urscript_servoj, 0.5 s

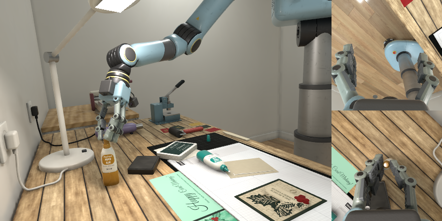R joints 15 38 62 49 -53 -21, 529 -556 123, 52 2 -85, 0 -100 -2, 13. L joints 26 0 88 0 -114 0, 499 243 210, 0 0 -100, 0 -100 0, 104. Torso joints 592. Camera 983 -208 287, -91 -37 -19, -36 93 -7
servoj([0.2611, 0.6694, 1.0893, 0.8618, -0.9328, -0.3741]) # right
rq_move(224) # right
servoj([0.4552, -0.0001, 1.5373, -0.0011, -1.9847, -0.0001]) # left
rq_move(0) # left
set_torso([0.592])

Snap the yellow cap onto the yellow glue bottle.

servoj([0.2473, 0.6951, 1.1509, 0.8575, -0.9829, -0.3233]) # right
rq_move(255) # right
servoj([0.4558, -0.0016, 1.5382, -0.0026, -1.9865, -0.0007]) # left
